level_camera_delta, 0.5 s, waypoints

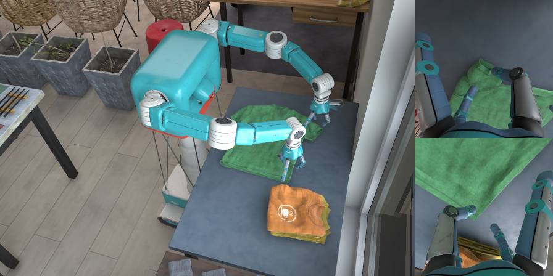R 196 1304 996, 0 100 0, 88 0 -48, 40, tips 0 -27 123, 96 0 108, 0 27 123, -90 0 114. L 351 1289 1215, 3 100 -2, 52 -3 -85, 40, tips 0 27 123, 96 0 108, 0 -27 123, -96 0 108. Base. Camera 1369, -9 74 67, 99 12 0

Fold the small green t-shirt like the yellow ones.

R493550497500504499501i500500500m500500500r497500497 L499565504501476502501t500500500i500500501m500500500r500500500 B500500500
